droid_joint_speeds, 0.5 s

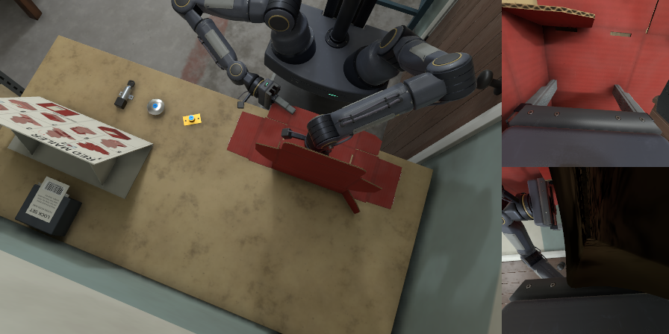R joints 82 81 69 135 -6 18 -16, 347 -58 1, 29 96 0, 0 0 -100, 3. L joints -4 42 32 87 -40 72 -41, 481 44 15, 0 0 -100, -100 0 0, 109. Torso joints 342. Base. Camera 835 -18 1049, -24 -9 -97, -36 93 1

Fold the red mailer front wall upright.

[-0.08, -0.25, 0.06, 0.04, 0.26, -0.05, 0.32, 1.00, -0.01, -0.04, 0.02, -0.05, 0.04, 0.08, -0.03, 0.00, 0.001, 0.000, 0.000, 0.000]
